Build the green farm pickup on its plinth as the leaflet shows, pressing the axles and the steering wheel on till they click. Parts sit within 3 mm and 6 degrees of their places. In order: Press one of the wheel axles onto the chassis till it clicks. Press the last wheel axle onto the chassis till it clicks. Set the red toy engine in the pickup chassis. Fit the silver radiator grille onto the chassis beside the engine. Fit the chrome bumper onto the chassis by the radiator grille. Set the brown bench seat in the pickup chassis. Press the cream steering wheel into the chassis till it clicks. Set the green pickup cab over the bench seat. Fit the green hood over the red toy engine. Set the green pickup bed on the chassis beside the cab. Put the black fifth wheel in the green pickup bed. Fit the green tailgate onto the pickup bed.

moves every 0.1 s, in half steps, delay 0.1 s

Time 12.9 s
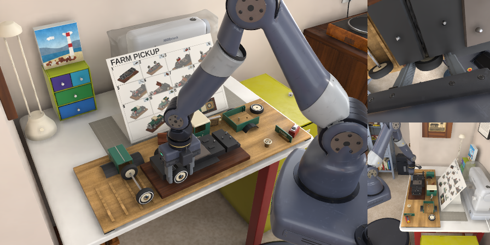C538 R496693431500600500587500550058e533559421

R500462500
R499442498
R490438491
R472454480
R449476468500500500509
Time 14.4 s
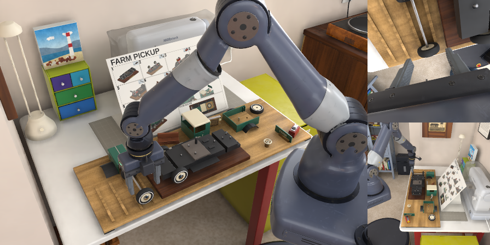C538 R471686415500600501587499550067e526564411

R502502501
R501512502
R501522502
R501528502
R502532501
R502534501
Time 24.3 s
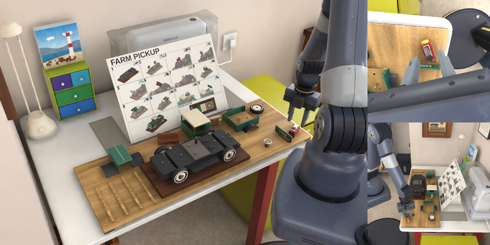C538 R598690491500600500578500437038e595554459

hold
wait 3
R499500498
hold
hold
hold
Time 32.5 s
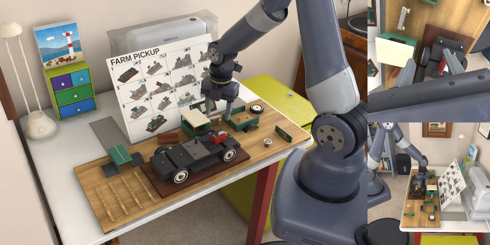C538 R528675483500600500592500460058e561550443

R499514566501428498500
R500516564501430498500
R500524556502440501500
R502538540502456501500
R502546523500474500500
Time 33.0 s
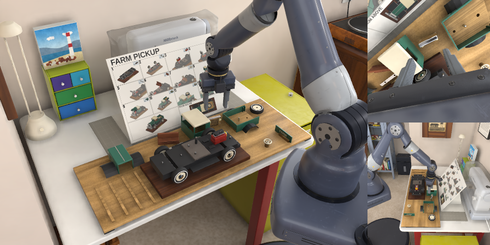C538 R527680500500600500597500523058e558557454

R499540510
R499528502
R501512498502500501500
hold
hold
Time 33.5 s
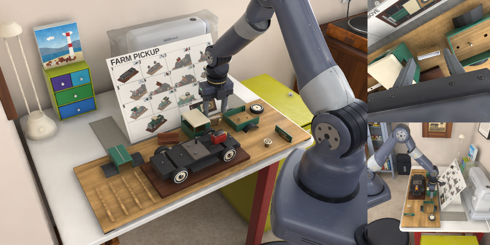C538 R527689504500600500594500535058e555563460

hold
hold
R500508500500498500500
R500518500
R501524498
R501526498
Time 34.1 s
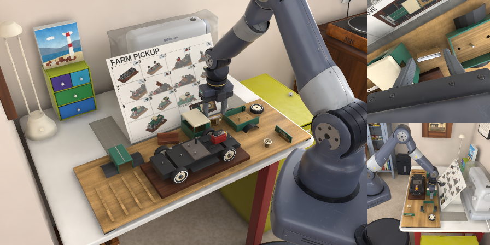C538 R527691504500600500594499535058e555565461

R501528498
R500526500
R502520501
R502514501
hold
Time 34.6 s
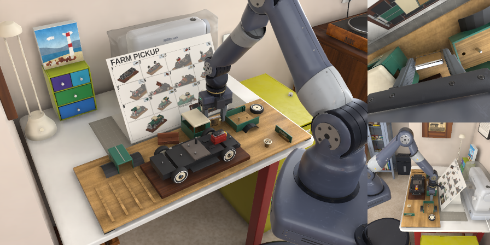C538 R527698504500600500594499535058e553569464

hold
R501498498500500500482
hold
hold
hold
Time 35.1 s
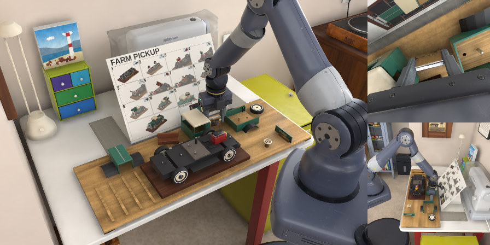C538 R527699503500600500594499535052e552569465

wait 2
R502488499
R502476499
R500456500
R501438498500498500500
R503430490500490500500
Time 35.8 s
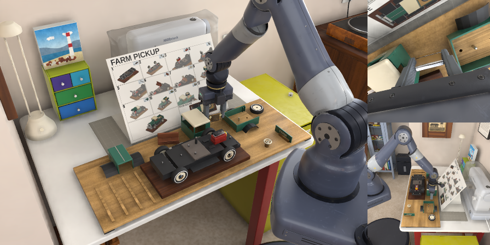C538 R527692503500600501593499536051e554566462

R504430485500478500500
R507442473500460500500
R512460464500446500500
R514472456500436500500
R512478454500432500500
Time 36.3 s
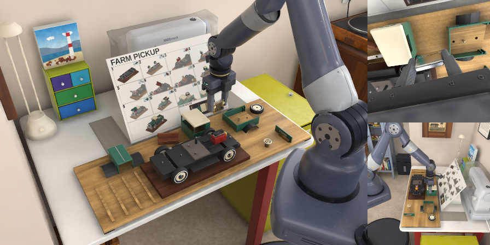C538 R529677497500600501576499565051e560555452

R513480452498428499500
R513480450498428499500
R515482450500428500500
R515482452500428500500
R513484452500428500500
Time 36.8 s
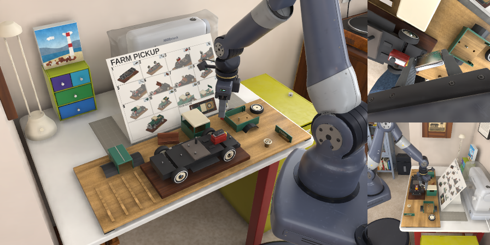C538 R532672483500600500518500598051e564548442

R513488452500430500500
R514498454500432500500
R512512462500440500500
R508530471500456500500
R505540483498474499500
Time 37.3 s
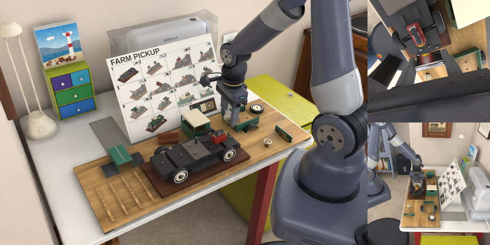C538 R535672472500600500458499591051e567544434

R503536490500488500500
R503526497500496500500
R502514499
hold
hold
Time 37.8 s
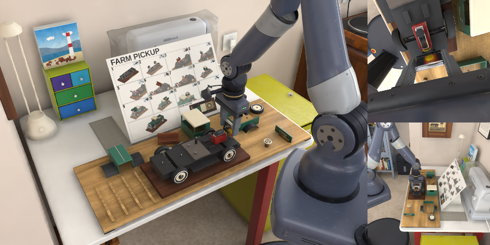C538 R536680470500600500450500587051e563547439

hold
R500502500
R498506499
R498508499
R500510500
R500510500
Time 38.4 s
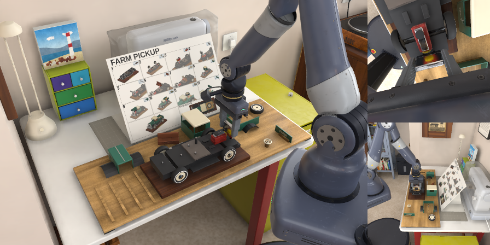C538 R535681470500600500450500587051e562548440

R500510500
R502510499
R502506499
hold
hold
R500500500
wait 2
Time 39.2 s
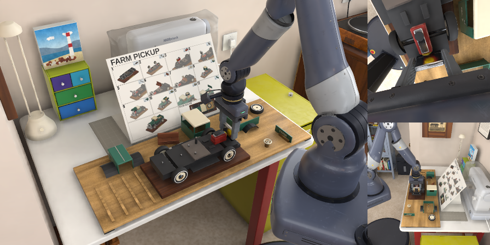C538 R535683470500600500450500587051e560549441

hold
R502500501500500500510
R502500501500500500509
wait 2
R500494500
R500482500
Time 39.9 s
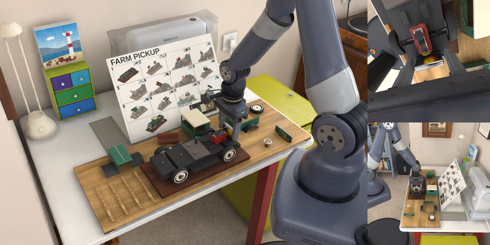C538 R536683470500600500450500587060e560549441

R500466500
R496446499
R486438496
R458454493
R430482490498498499460
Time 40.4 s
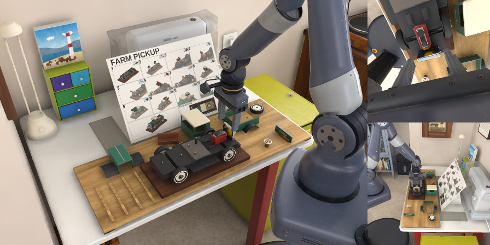C538 R534672470500600500450500587060e566545434

R408502488498498499460
R400512486500498500460
R394516485499498502464
R394516485499498502500
R392514486
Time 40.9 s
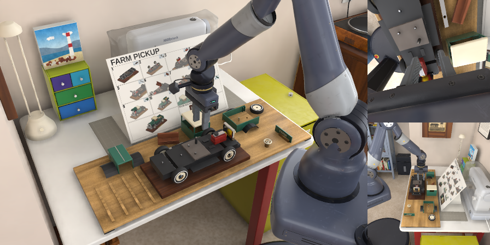C538 R513672467500600500449500586038e553549434

R398514486500498500500
R398516486499496502500
R404522487
R428538489
R458554493
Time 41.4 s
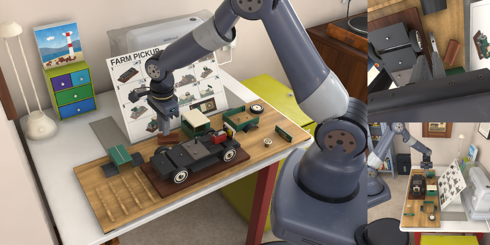C538 R481677463500600500447500585016e536561435

R482568499
R496572501
R502560501
R504536499
R504516499
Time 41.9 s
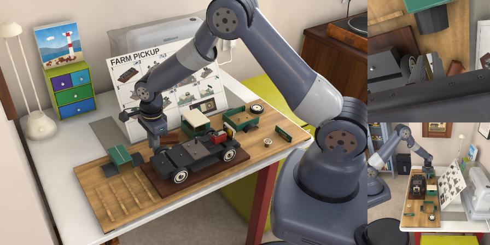C538 R475693462500600499447501585016e526573438

hold
hold
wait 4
R502502499
R502510499502498501500
R501516498
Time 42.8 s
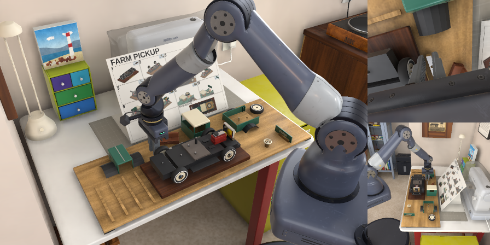C538 R475696462499600500447500585016e525574438

R500516500500500500500
R502514501
R502520501
R502522501
R502524501502500499484
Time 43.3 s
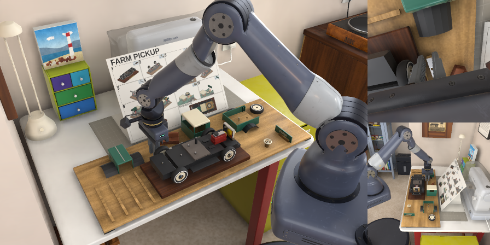C538 R475699462499600499446500584016e524575439

hold
R500508500
hold
hold
hold
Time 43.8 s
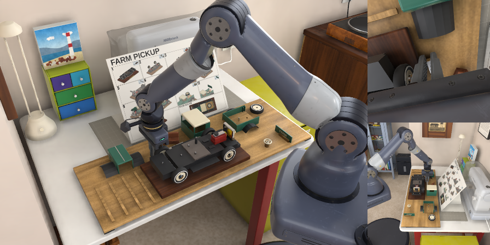C538 R475702462500600500446500584010e522577439

R500486500
R500470500
R502448501
R504430501
R508420502498504499500
R514422504498512499500
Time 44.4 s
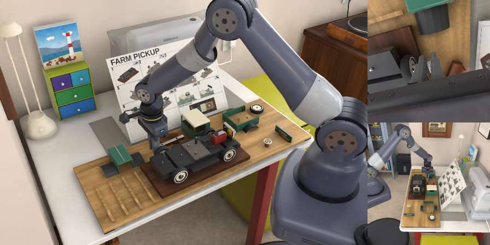C538 R475692462500600501446499584010e527571437

R534434513500528500500
R558448524500544500500
R575464530500558500500
R584472535500566500500
R590476536501570498500
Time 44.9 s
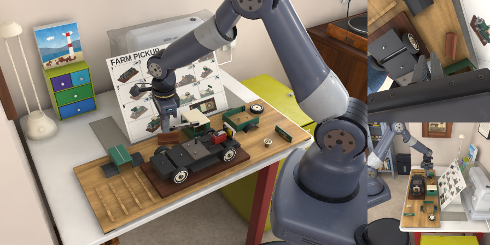C538 R487676467499600500476500597010e540559436

R592478537501572498500
R592480537500572500500
R590478536500572500500
R590478536499572498500
R588480536499570498500
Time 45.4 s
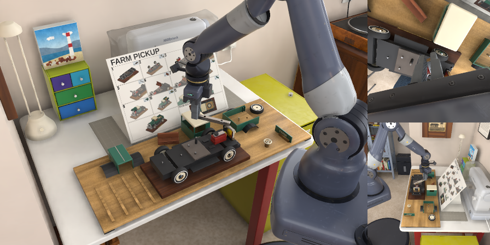C538 R511670476499600501544500590010e555550438

R582488534501564498500
R571502527501556498500
R549528519500540500500
R528552512500522500500
R511568505
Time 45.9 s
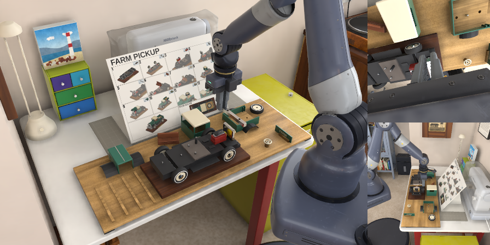C538 R531668484500600500583500555010e565547440

R504570501
R500554500
R501534498
R501516498
hold
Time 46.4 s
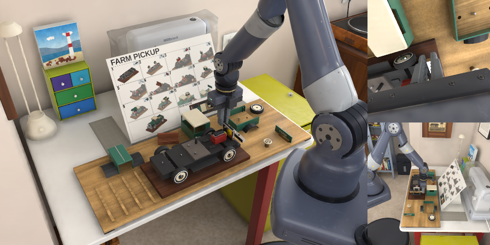C538 R533686485500600500586500551010e558555450

hold
hold
R499502498
R497506497
R497510497
R498510499502500501500
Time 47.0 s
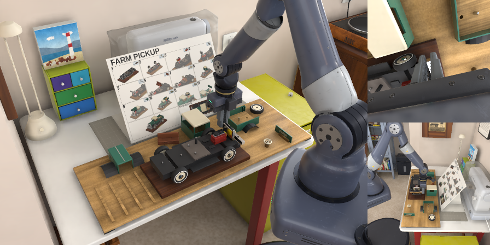C538 R532687485500600500586500551010e558555451

R500510500
R502510499
R502510499
hold
hold
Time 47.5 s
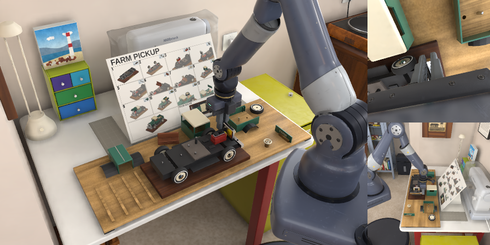C538 R532690485500600501586500551010e556557452

R502502501500500500510
hold
hold
hold
R501494498
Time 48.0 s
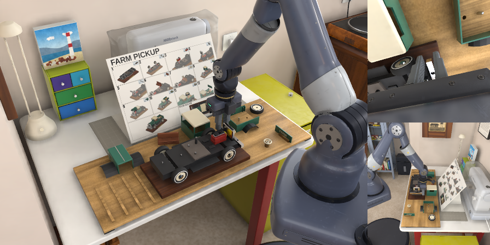C538 R532690485500600501586500551020e556557452

R501482498
R498466499
R494448500500502500500
R482442497500506500500
R457456497500512500500
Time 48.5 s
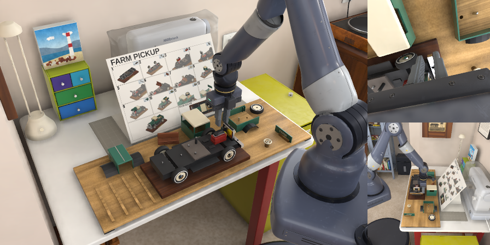C538 R531683485500600501587500550020e559553448

R429474496500520500540
R406492494498526499540
R398502494500528500540
R396504495500530500540
R396506495499530502540
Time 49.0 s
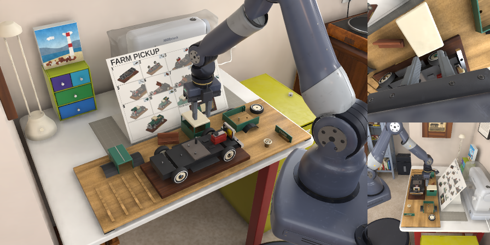C538 R511677484501600501595499532040e551555444

R404512495499528502539
R419522495499524502500
R445540496499516502500
R473552499499508502500
R492546500
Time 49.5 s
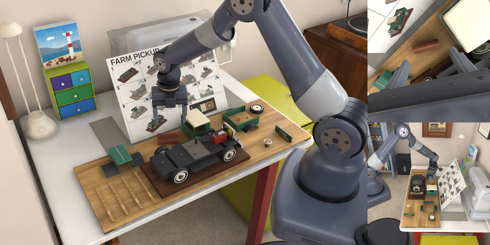C538 R488683483501600500600499509085e537566446

R500530500
R502512499
hold
hold
R502508501
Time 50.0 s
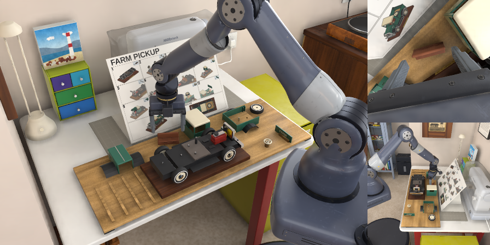C538 R486690483500600500600500508088e533571448

R501518502
R502526501
R502530501
R502530501
R502528501
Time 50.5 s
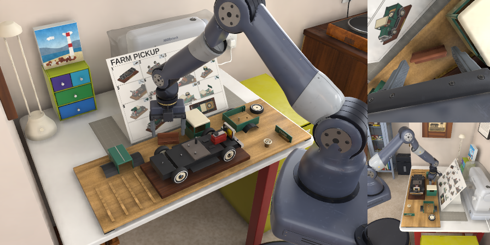C538 R486696483500600500600500508088e531574450

R502522499502500501500
R502514499
R502506499
hold
hold
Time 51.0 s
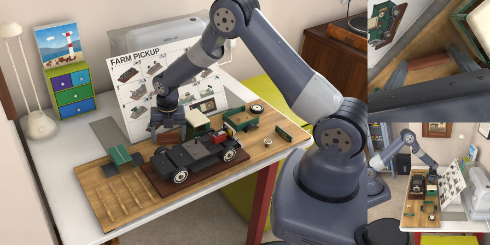C538 R486701483500600501600500508088e529577451

R502498501500500500474
hold
hold
hold
hold
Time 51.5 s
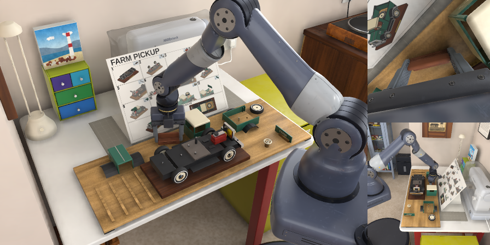C538 R486701483500600501600500508074e529577451

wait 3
R501490498
R501478498500498500500
R503462495500492500500
R509450490500482500500
R513444481500466500500
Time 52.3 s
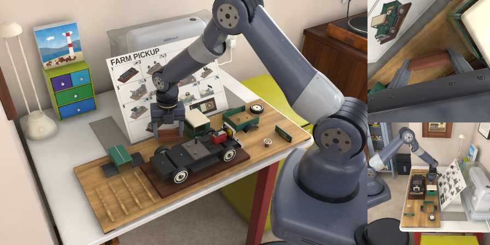C538 R486697483500600501599500510074e531574450

R517448474500450500500
R521454466500440500500
R522456462500432500500
R524462463500430500500
R525468461500428500500
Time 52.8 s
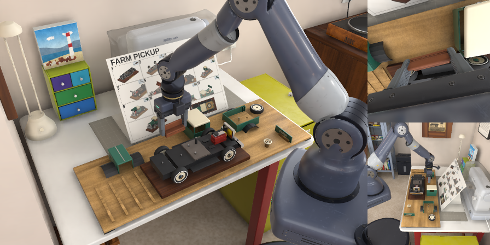C538 R491682474499600501579500561074e538563442

R525472461500428500500
R523476461501430498500
R522480462499430498500
R524480463498428499500
R525480461500428500500
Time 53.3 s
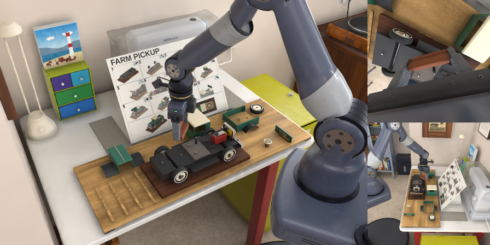C538 R497676463500600500522500598074e545555435

R524484463500430500500
R522494464500434500500
R521506468500438500500
R517520474500450500500
R513530483500466500500
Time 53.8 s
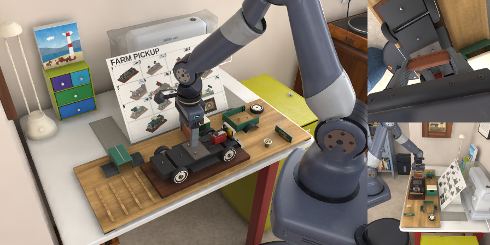C538 R503675454499600500461500592074e549550429

R507532489500482500500
R503524497500494500500
R502512499
hold
hold
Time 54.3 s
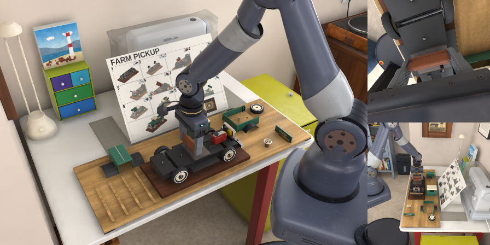C538 R504681452500600500450500587074e546552430

hold
R502502501
R501506502
R501508502500498500500
R502510501
R502510501
